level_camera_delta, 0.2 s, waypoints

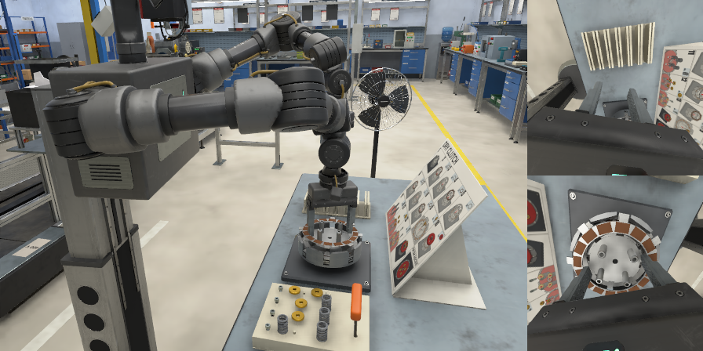R 156 475 855, -1 100 0, -99 -1 -14, 88. L 202 353 1128, 0 100 0, 83 0 -56, 46. Base. Camera 575, -1 36 93, 100 2 0

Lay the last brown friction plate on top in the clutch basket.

R500510500500500500504 L500500500 B500500500
